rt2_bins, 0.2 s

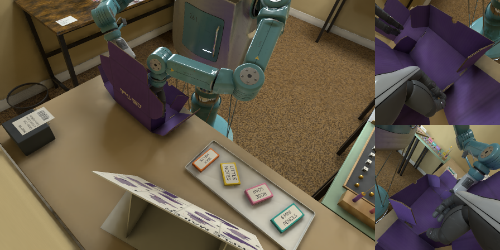R 414 -134 113, 1 -1 -100, 5 100 -1, 26, tips 15 26 124, 21 67 126, 4 67 125. L 466 103 77, 16 56 -82, -5 83 55, 0, tips 14 -36 122, 22 -45 124, 5 -41 118. Base. Camera 924 574 790, -52 -39 -76, -66 74 8

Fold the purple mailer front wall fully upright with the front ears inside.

0 98 129 136 128 128 128 184 128 128 128 128 128 128 128 128 128 128 128 128 128 128 128 255 128 128 128 128 128 128 128 128 128 128 128 128
